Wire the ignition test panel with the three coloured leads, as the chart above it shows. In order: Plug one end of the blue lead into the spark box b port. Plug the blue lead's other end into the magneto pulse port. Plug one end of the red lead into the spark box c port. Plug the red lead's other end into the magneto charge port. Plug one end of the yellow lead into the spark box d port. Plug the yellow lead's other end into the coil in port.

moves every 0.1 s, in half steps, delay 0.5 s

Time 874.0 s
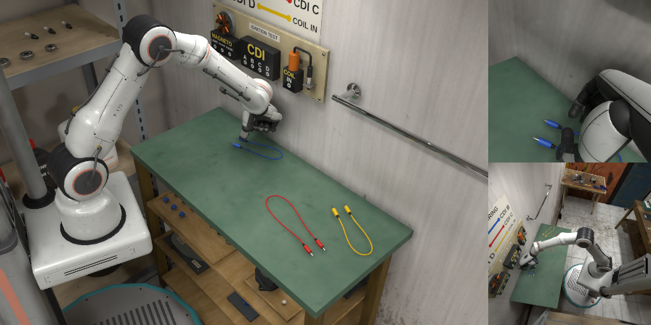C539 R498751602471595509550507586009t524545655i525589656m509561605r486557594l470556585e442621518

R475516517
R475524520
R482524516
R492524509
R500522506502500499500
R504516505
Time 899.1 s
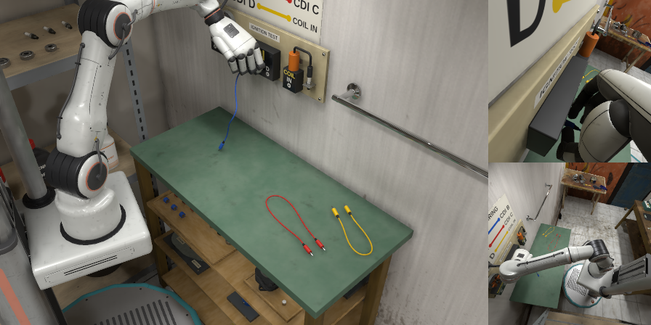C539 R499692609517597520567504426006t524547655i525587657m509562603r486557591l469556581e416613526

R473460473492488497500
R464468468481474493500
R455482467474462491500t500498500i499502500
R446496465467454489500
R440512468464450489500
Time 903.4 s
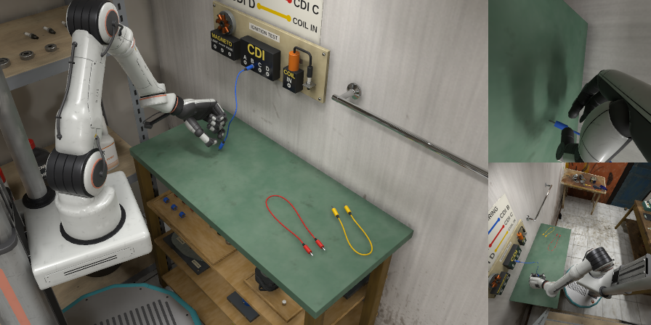C539 R474753594565567463536516592009t524545655i525589657m509562605r486557594l470556584e408615532

hold
hold
Rt500504500i500496500
Rt500506500i501494500
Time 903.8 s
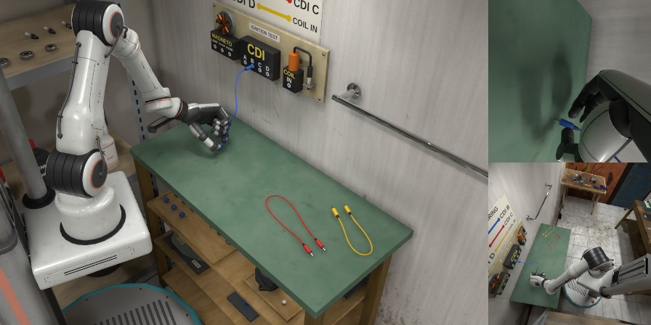C539 R476756593565567463536516592009t524545655i525589657m509562605r486557594l470556584e410616533

hold
Rt500503500i501494499
Rt500502500i500494499
Rt500502500i500494500
Rt500498500i500499500
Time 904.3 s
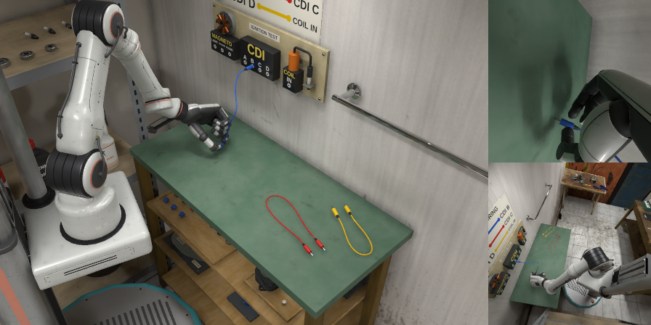C539 R476756593565567463536516592004t524548655i525586657m509562605r486557594l470556584e410616533

Rt500501498i500498498m500500499r500500499l500500499
Rt501504498i501496497m500500496r500500496l500500496
Rt501504498m500500495l501501496
Rt501504499m500500495r500500496l501501496
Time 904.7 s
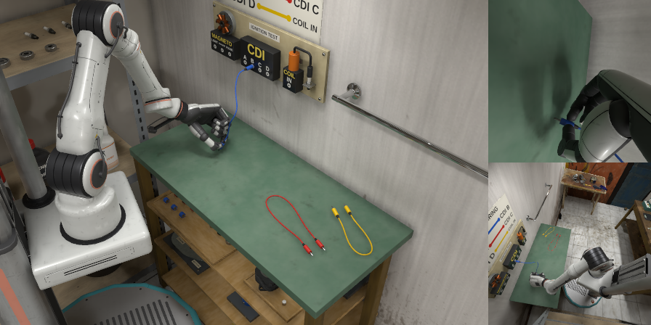C539 R476756593565567463536516592000t524551655i526580657m509561605r486557594l470556584e410616533

Ri500496499m500500495r500500496l501501496
Rt500504499m500500496r500500496
Rm500500496r500501496l500501497
Rt500505498i501496498m500500496r500501496l500501497
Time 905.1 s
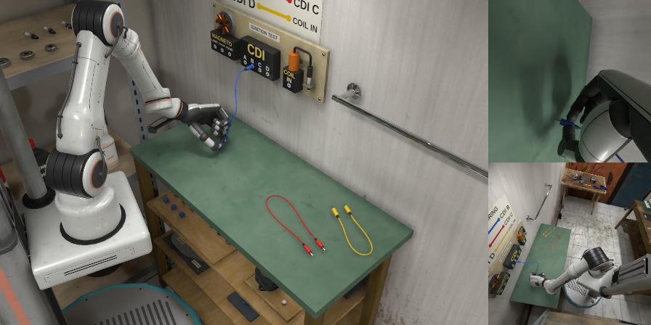C539 R476756593565567463536516592000t524552654i526579656m509562602r486557591l470556581e410616533

R500494497t501507497i501493496m500500496r499501496l500501497
R500480497t502515493i503486492m500501498r499501498l500501499
R500464497t504523488i505478486m500501499r499502498
R499460498506508500500t503526486i505476484m500502498r500502498l500501499
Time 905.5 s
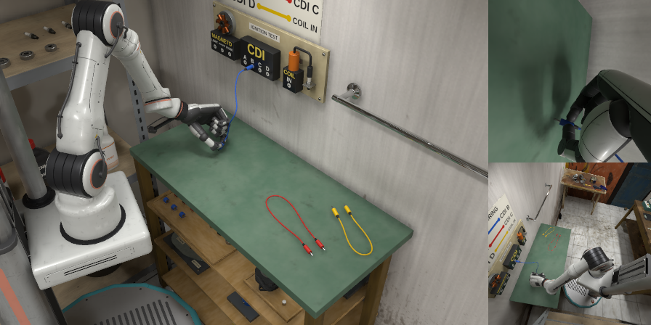C539 R476756593565567463536516592000t524552654i526578657m509562596r486557586l470557577e410616533

R498458501511516501500i505475484
R498454504518528503500t503526485m500501498r500502498l500500498
R498448507525538504500i505475483m500500498l500500499
R495442510531546505500r499501498
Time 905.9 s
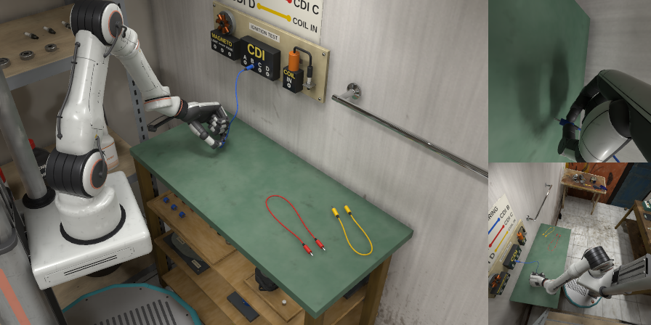C539 R476752593565567463536516592000t525553654i526578656m509562592r486559583l469558575e409614530

R494438511535550504500
R491438511534550505500
R489436512535550507500
R489436515535550507500
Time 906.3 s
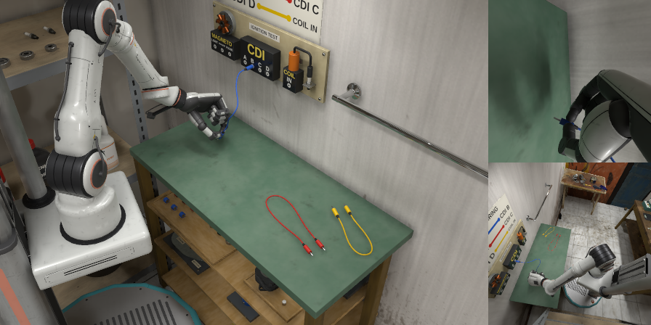C539 R476743594556573461553504585000t524554655i526578657m509564590r486561580l469559573e407611525

R488438513532548506500
R488438513532550506500
R488438513534550508500
R486438512534550508500
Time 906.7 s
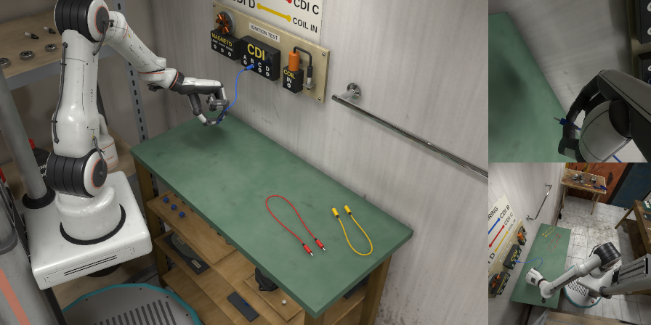C539 R473730597538585465581488558000t524554654i526578657m509564589r485561580l468559572e404608521

R485438513534550508500
R485440513532550509500
R483438515534552508500
R482440513532552506500
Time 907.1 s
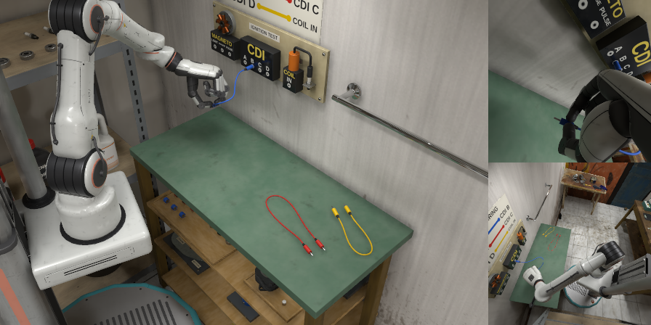C539 R469717601523595477596482520000t524554654i526578657m509564589r485561580l468559572e403606518

R482440513531550508500
R482440513531550508500
R482444513531550508500
R481448512527546506500
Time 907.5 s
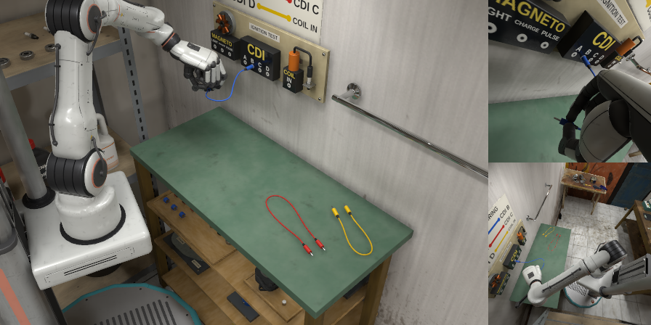C539 R465705605512599496597488479000t524554654i526578657m509564589r485561580l468559572e402606516

R484456512521538506500
R487466509517530504500
R493478504511520504500
R497488500507510502500
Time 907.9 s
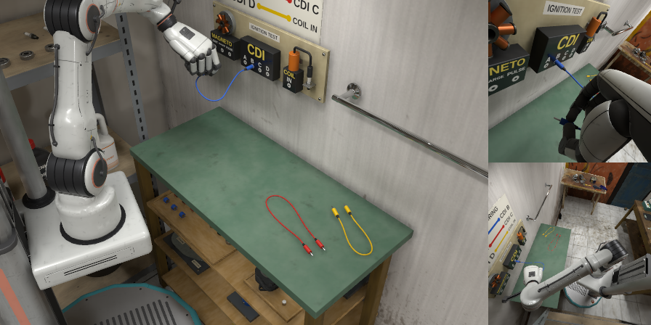C539 R461692610509598517582502443000t524554654i526578657m509564589r485561580l468559572e402605516

hold
hold
hold
hold
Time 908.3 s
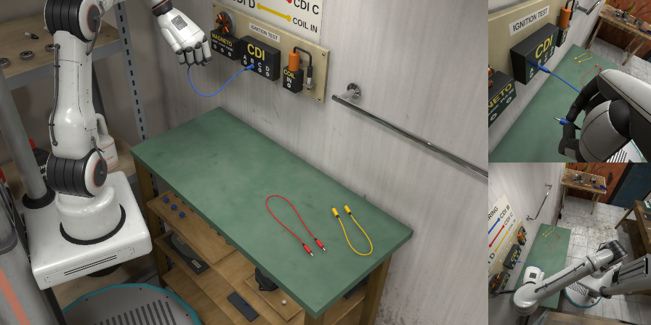C539 R458685613512596527566513426000t524554654i526578657m509564589r485561580l468559572e402606516

R499500498
R508506506
R526518520
R542528535500502500500
R555530548
R556524549
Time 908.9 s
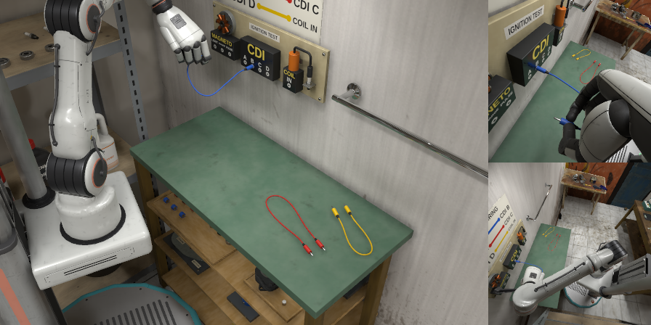C539 R458684613512595528565514425000t524554654i526578657m509564589r485561580l468559572e402606516

R548512540
R532502525
R514496509
hold
